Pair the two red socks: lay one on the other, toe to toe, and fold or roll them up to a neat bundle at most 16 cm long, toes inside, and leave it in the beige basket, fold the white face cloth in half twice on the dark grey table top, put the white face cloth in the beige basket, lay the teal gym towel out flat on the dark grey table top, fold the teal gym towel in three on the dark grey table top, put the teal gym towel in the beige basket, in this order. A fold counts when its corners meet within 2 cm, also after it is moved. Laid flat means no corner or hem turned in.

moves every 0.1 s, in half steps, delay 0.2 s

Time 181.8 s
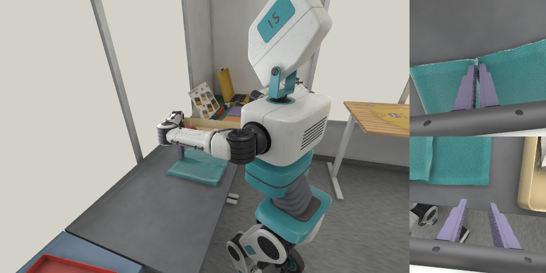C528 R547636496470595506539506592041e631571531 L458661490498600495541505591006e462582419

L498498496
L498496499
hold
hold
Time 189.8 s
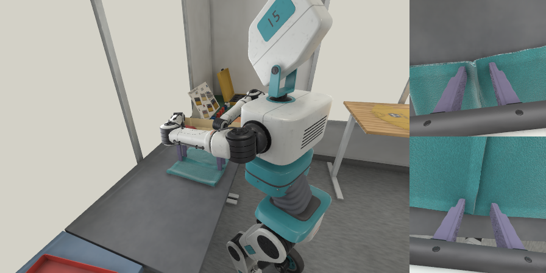C528 R518662466501600504541496591047e570580514 L459664493498600495541506591053e464583422

R504472505497500500500 L507502515501500498500
R503472507 L508504513504500498513
R503472507 L508504513
R503472507499500502496 L505502513
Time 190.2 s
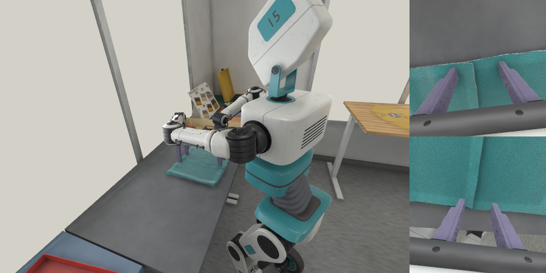C528 R518655467501600502541497591047e571577516 L460665495498600495541505591086e466584425

R505474513 L505502511501500498500
R509478521 L502498504
R511478525 L502482501
R513478529 L502464501
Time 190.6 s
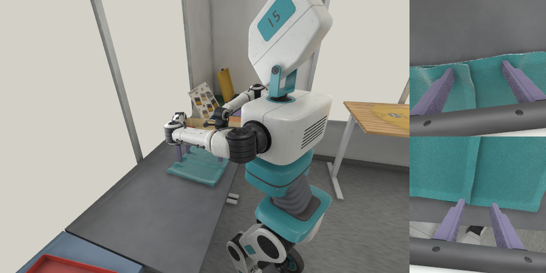C528 R519649469500600502541498591047e574574518 L461665497499600496541504591089e467585426

R524480532501500506500 L503450507e498468503
R536484533502500511500 L505442513500500503493
R549482542503500517500 L514432532504500508500
R559478552503498520500 L523428551507500515476
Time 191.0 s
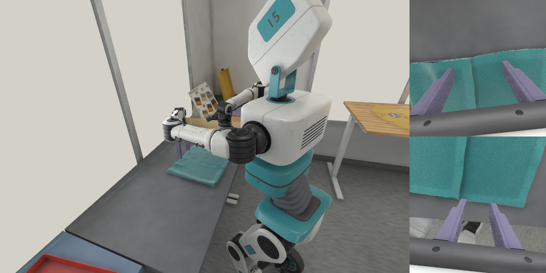C528 R524645476497600502541499591043e581571522 L462657498498600497540503591090e467581426

R559478552502498521500 L529442570513498527500
R556480550502498518500 L534458583519498536485
R551482546503498517500 L536468587521498540500
R549484542503500517500 L534470586519498538492e567478551
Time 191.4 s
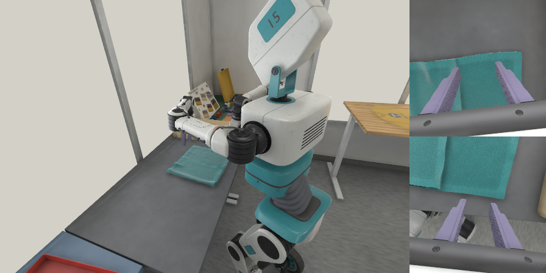C528 R536640487482598504540504592043e603570530 L467643511483599504539503592056e472573432

R539486535502500514500 L527474569517498532500
R529490525501498508500 L519480548512500521500
R513494512e534496497 L507492525506500512500
R503498502500500500500e510494500 L501498508
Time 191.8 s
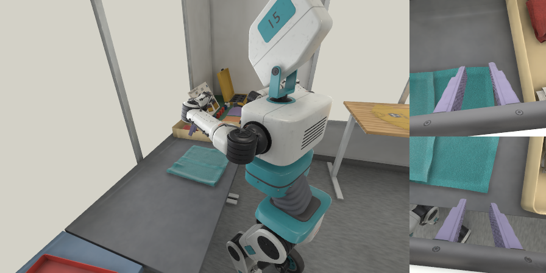C528 R545637495470595505538507592043e627571532 L474637527459590516538501593042e485569442

Re496496499
hold
L500500500
R499504502 L500504500
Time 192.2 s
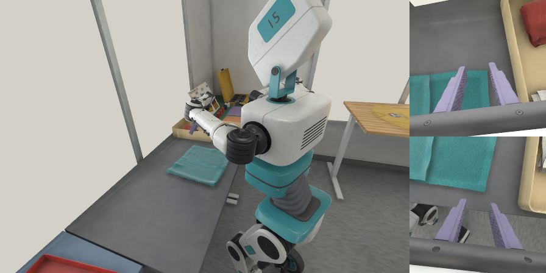C528 R546636496470595505538507592043e631570531 L474636529456588518538500593042e488569444

R491520506502500504500 L502520501500502500500
R480538510504502508500 L502540501497504500500
R473554513505502511500 L502554504496504502500
R468560514505502513500 L504560505496504502500
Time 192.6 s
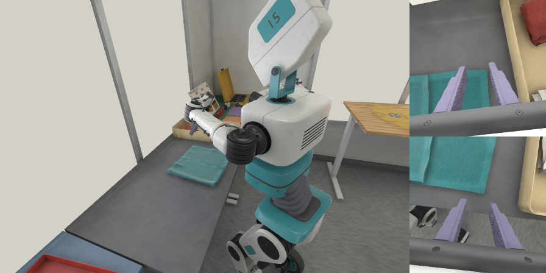C528 R545639497468595507538506592043e631571531 L475639529456588518539501592042e488570444

R467564516507502515500 L505562503496504502500
R468562517507502515500e494538498 L503562502496504502500
R473560513505500513500e495534497 L503562502
R479554509505500511484 L503556502497502500486
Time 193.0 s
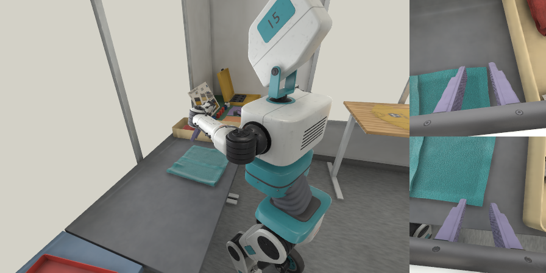C528 R538653500459591511539506592043e629580532 L475652530455588516541504591042e492578446

R487544505 L503544502
R496532502500500503470 L500532500499500502472
R499518494 L496518495499500502500
R495506489496500502490 L495506489497500500491
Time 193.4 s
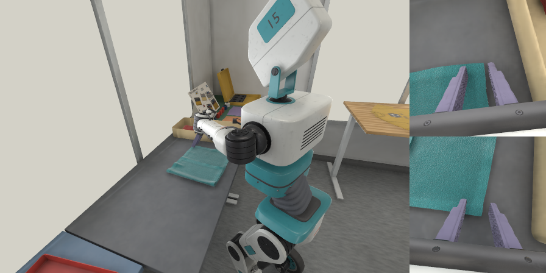C528 R534664502454588513538506592031e628587531 L476663530455588515542506590028e496585448

R495504487494500501493 L492504484496498502493
R495504487494500501494 L492504484496498502500
R496504485494498501500 L492504484493498503495e500494500
R496504485 L492504487
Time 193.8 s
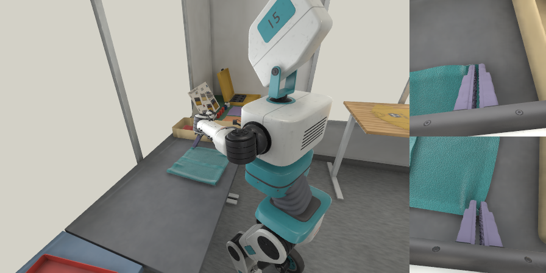C528 R533664500452587511538509592006e628589531 L475664528453587513542509590005e496586448

R497506490 L496502492
R499506494
R501504498498500499490
hold
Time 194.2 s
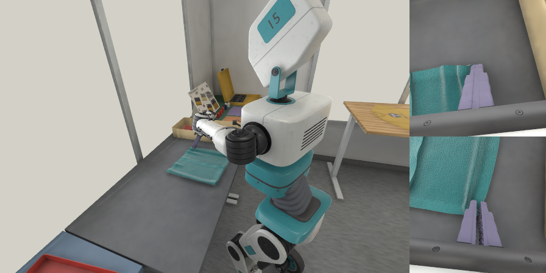C528 R532664498451587510537511592006e627589531 L474664526452587511541511590000e495585448

R502508501
R503508502
R506508509501500496500 L503504507504502498500
R508508516502500494500 L505504513509502494500
R510508520503502492500 L507504517510504493500
